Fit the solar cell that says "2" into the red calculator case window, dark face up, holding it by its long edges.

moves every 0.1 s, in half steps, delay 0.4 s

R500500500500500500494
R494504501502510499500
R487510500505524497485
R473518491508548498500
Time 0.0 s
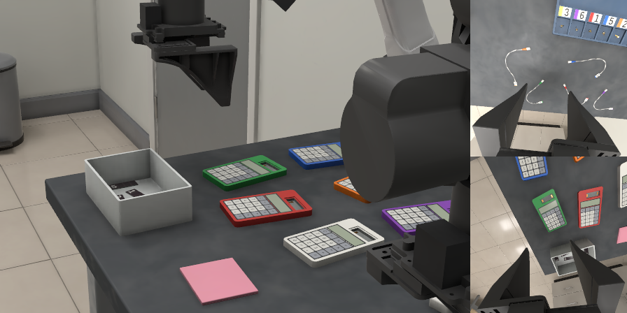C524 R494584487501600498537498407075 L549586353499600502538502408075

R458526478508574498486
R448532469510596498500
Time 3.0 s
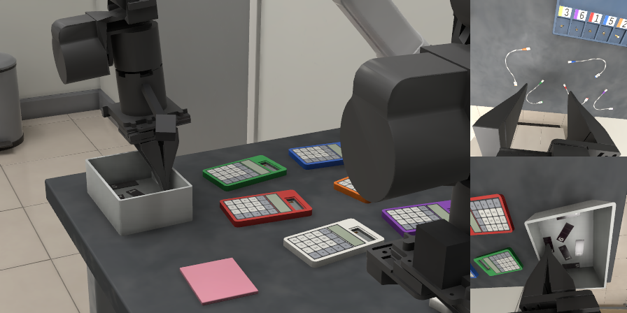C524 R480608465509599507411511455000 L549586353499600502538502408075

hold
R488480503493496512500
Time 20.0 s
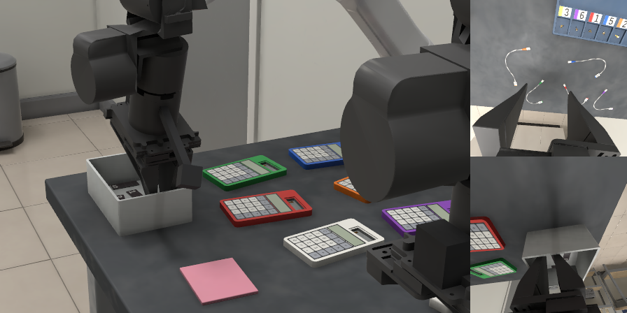C524 R478609457484594530415502448013 L549586353499600502538502408075

R498442496491498500500
R499436494
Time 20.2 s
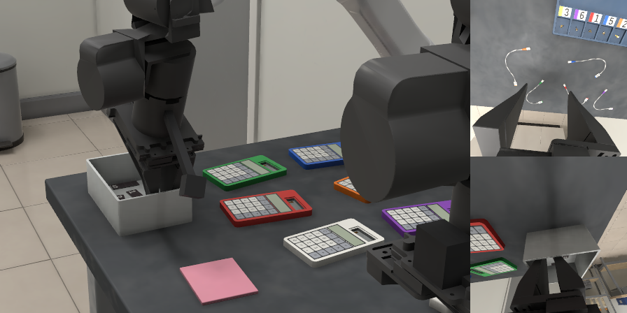C524 R478609457481592534414502448013 L549586353499600502538502408075

R499442494
hold
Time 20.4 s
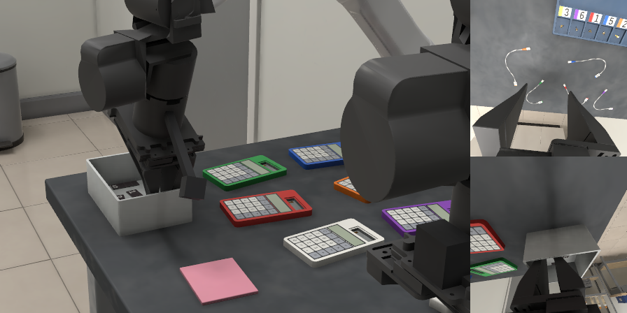C524 R478609457481592535414502449013 L549586353499600502538502408075

hold
R504464500
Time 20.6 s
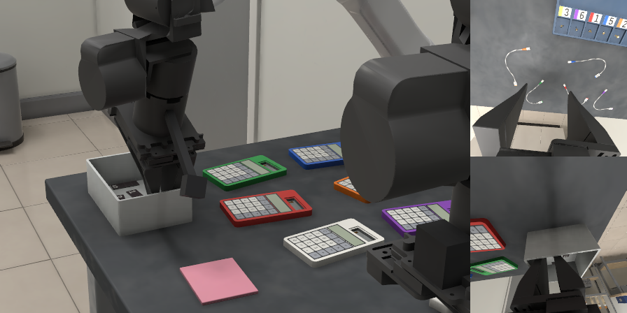C524 R478608458481592535414502449013 L549586353499600502538502408075

R502462499
R500450500489498501500
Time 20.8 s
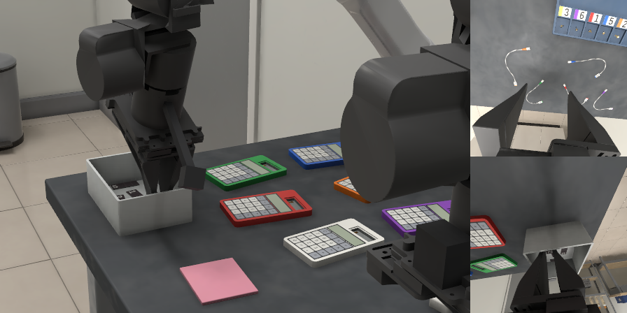C524 R477605457481592534414501448013 L549586353499600502538502408075

R501436502485498501500
R510412506472498493500
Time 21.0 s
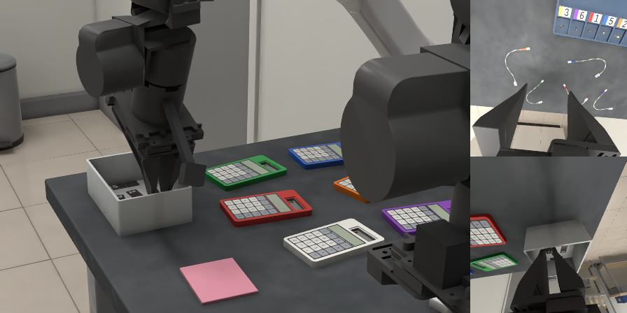C524 R478605457481592534414501448013 L549586353499600502538502408075

R525392510461500488500
R558398506452506483500
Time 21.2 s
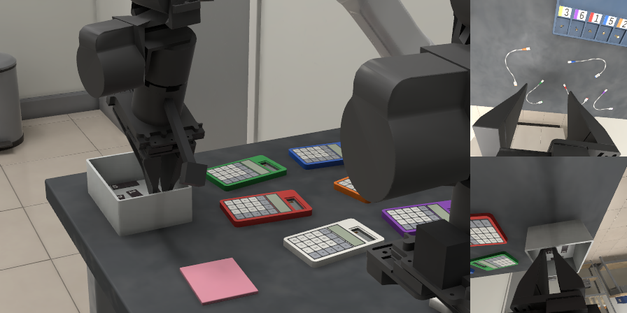C524 R478605457481592534414502448013 L549586353499600502538502408075

R597422498451514481500
R640460496461520479500
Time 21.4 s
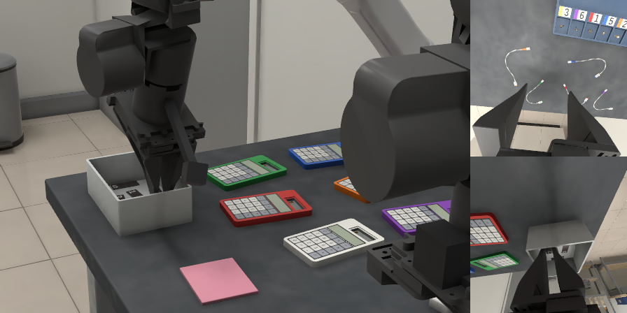C524 R478605457482592534415502448013 L549586353499600502538502408075

R658492491469524482500
R651516488478526491500
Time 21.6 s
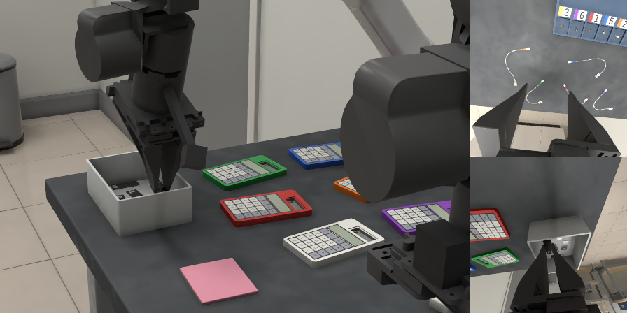C524 R478601458484595528414501448013 L549586353499600502538502408075

R637528481481524498500
R609534482484522503500
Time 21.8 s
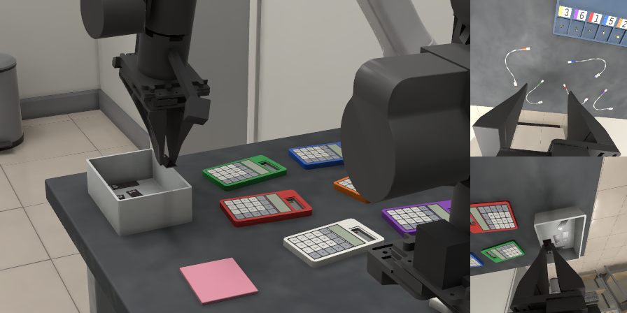C524 R483593460487597519413498451013 L549586353499600502538502408075

R576538484484520508500
R546534485485518510500
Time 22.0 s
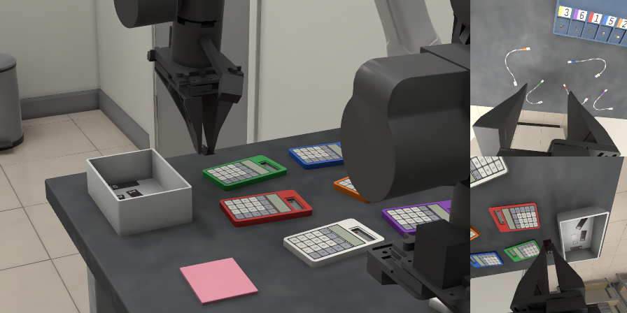C524 R495593462495599515411502455013 L549586353499600502538502408075

R525526483
R510510480
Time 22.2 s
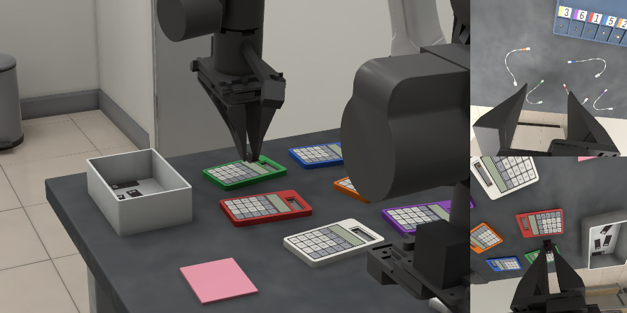C524 R508596463500599514410506458013 L549586353499600502538502408075

R500498476486508509500
R496492478
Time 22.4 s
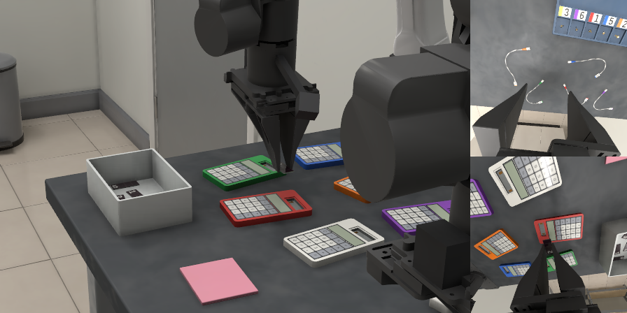C524 R515598463501599513409506460013 L549586353499600502538502408075

hold
hold
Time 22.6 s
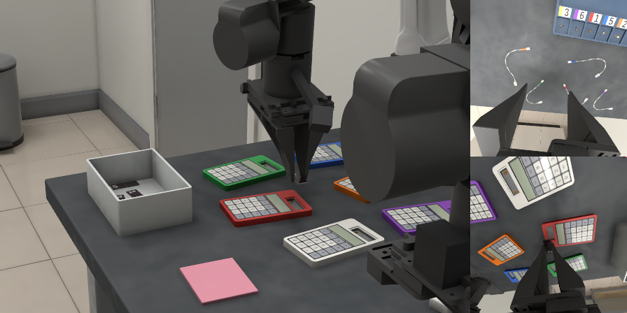C524 R520603464501599513407506463013 L549586353499600502538502408075

hold
hold
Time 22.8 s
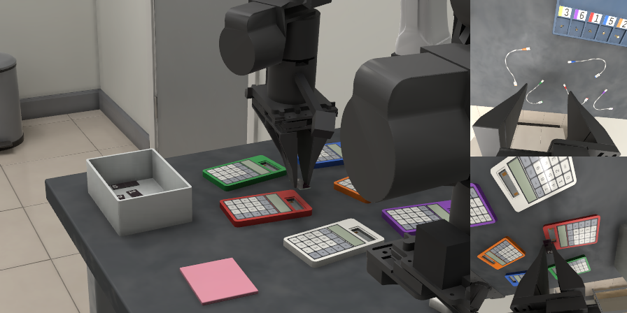C524 R520604464500599512406504465013 L549586353499600502538502408075

R501508488490498498500
R500524491488494494500
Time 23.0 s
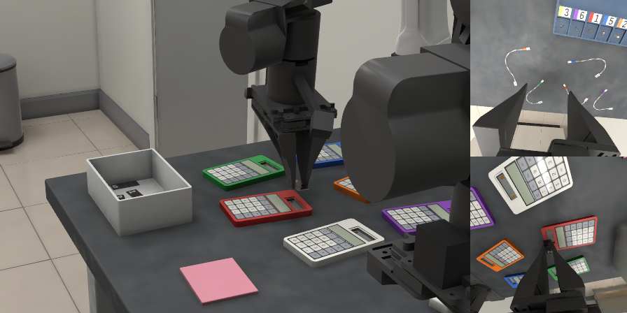C524 R520604463499599511406503466013 L549586353499600502538502408075

R499530489486492493500
R499532489485490492500
hold
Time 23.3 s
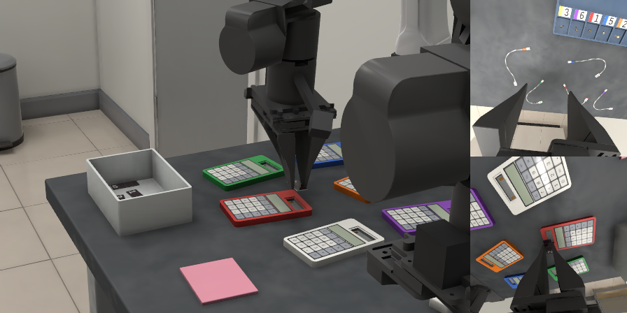C524 R520604463499599511406502466013 L549586353499600502538502408075

hold
hold
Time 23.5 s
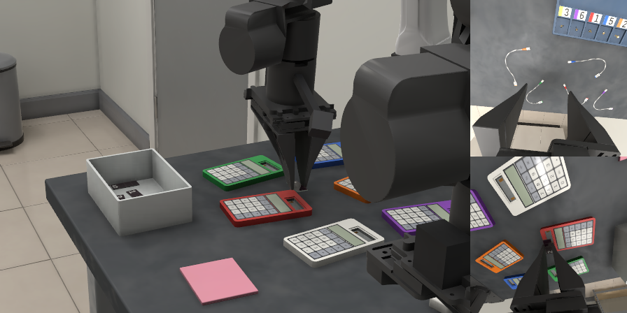C524 R519604463499600510406502466013 L549586353499600502538502408075

R504518494496496495500
hold
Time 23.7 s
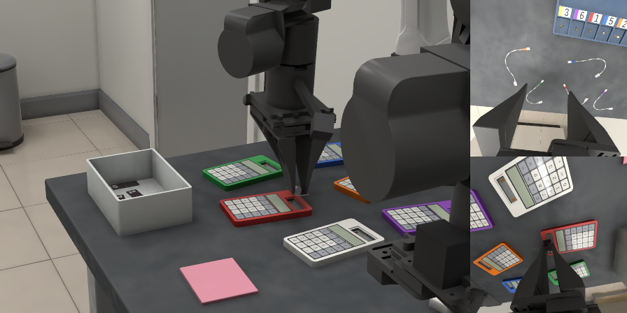C524 R520606463500600507407502464013 L549586353499600502538502408075

hold
hold
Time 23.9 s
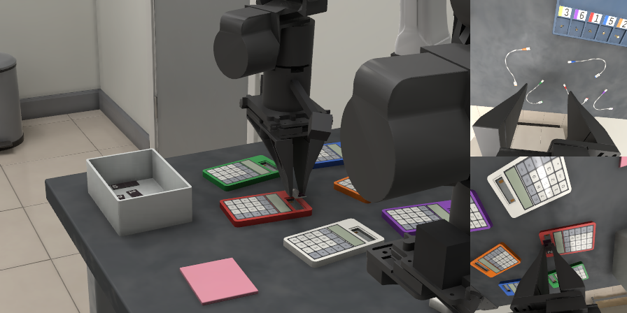C524 R519606462500600505407502463013 L549586353499600502538502408075

R505522502
R507526506
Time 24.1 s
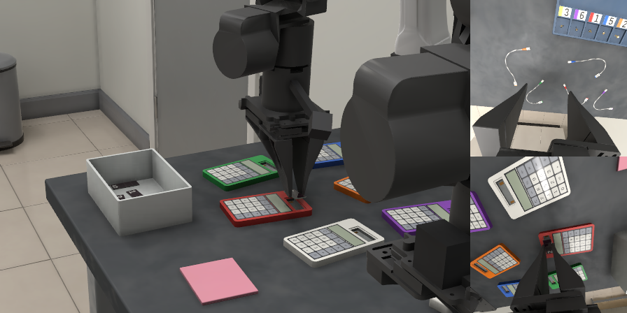C524 R519606461499600504407501462013 L549586353499600502538502408075

hold
hold
hold
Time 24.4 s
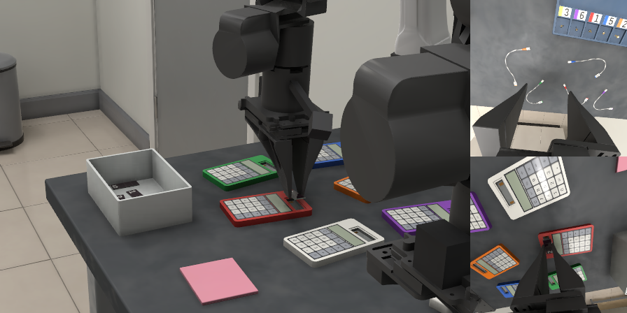C524 R519606461499600504407501462013 L549586353499600502538502408075

hold
hold
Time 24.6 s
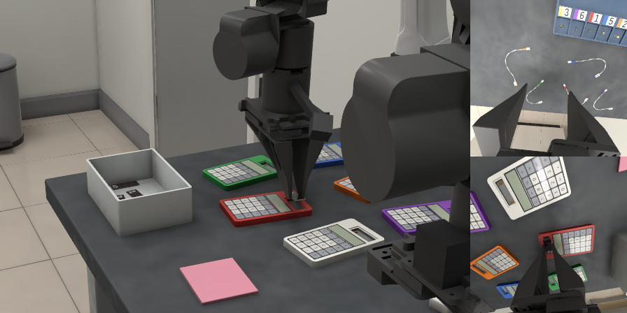C524 R519607462499600504408501462013 L549586353499600502538502408075

hold
hold
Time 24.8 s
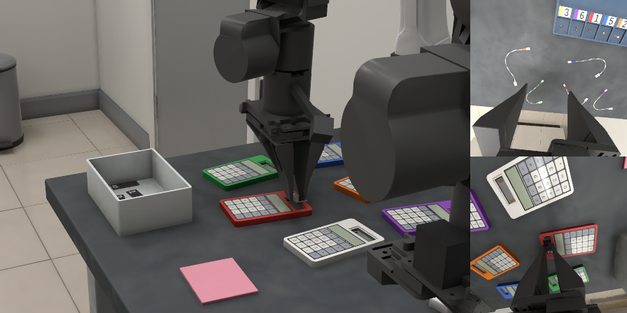C524 R519608462499600504408501462013 L549586353499600502538502408075

R504520500
R505522502
R505524502
R507526501
R504524500
R504522500
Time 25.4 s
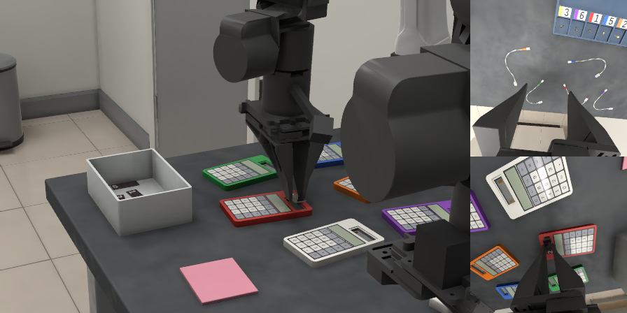C524 R519608462499600504408501462013 L549586353499600502538502408075

hold
hold
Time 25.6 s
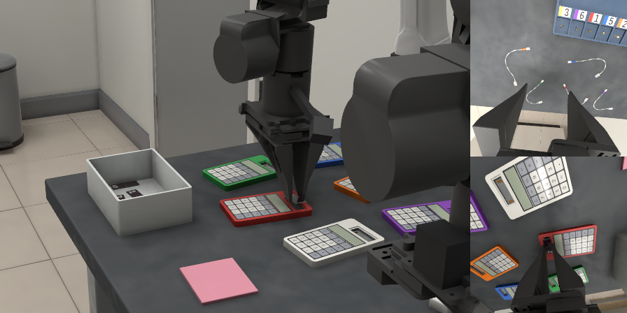C524 R519608462499600504408501462013 L549586353499600502538502408075

hold
R504524500
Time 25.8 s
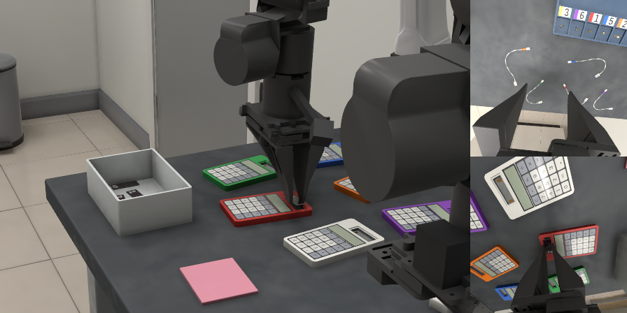C524 R519609462499600504408501462013 L549586353499600502538502408075

R503524501
R503526501
hold
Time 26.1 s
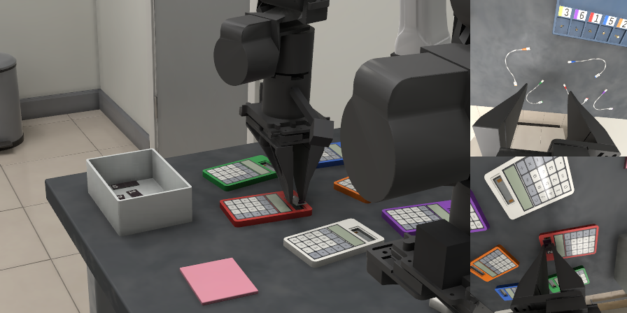C524 R519609462499600504408501462013 L549586353499600502538502408075

hold
hold
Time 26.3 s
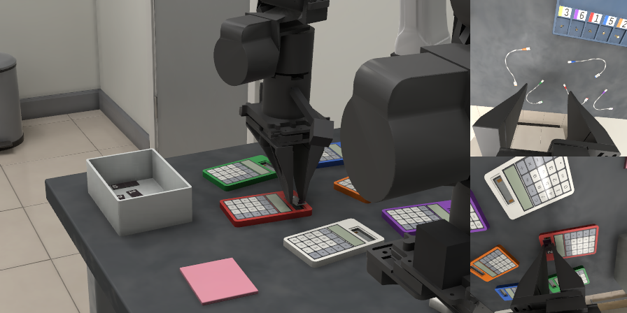C524 R519609462499600504408501462013 L549586353499600502538502408075

hold
R509514505499500494510
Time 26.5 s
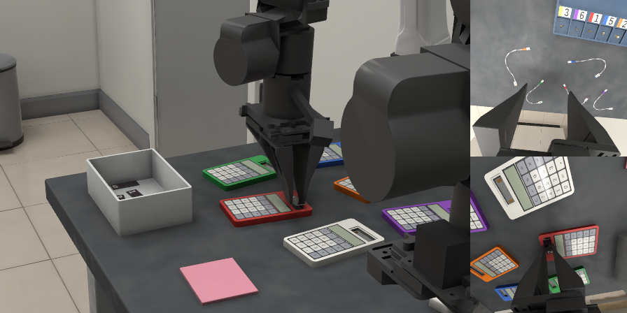C524 R519609462499600504408501462013 L549586353499600502538502408075

R513504509499500494506
R513502509
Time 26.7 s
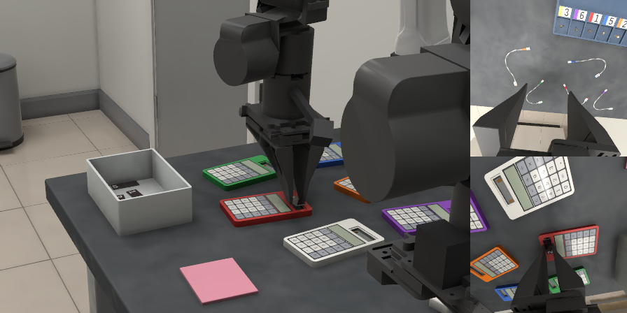C524 R519609462499600503408501462013 L549586353499600502538502408075

R510496506
R502480499496500497500
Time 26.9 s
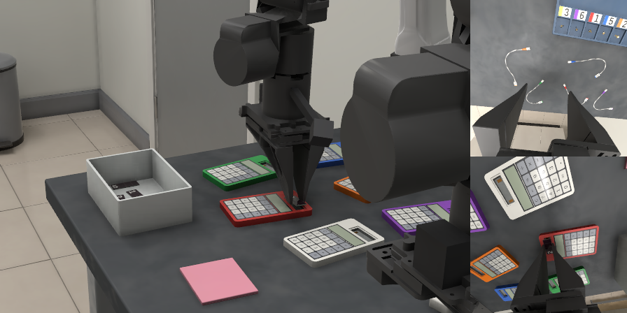C524 R519609462499600503408501462013 L549586353499600502538502408075

R493464490494498501500
R490454489
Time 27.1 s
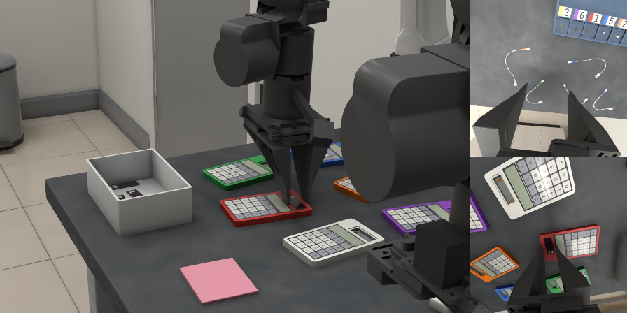C524 R519609462500600504408501462019 L549586353499600502538502408075

R490448487
R493452490
R498464496494500501500
